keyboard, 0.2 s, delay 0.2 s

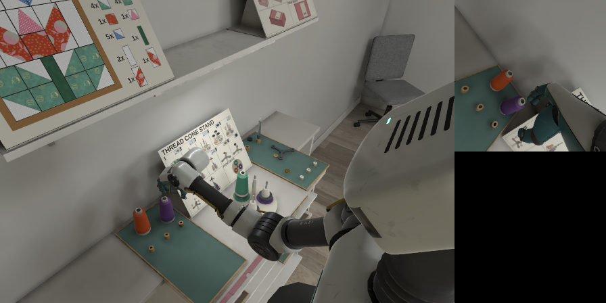R -183 770 766, 6 99 15, -91 -1 42, 60, tips 15 10 124, 24 84 126, 6 84 125, -10 40 66, -21 39 60. Base. Camera 941, 1 61 80, 100 -1 0

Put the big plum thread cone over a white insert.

> a12 f13 w9
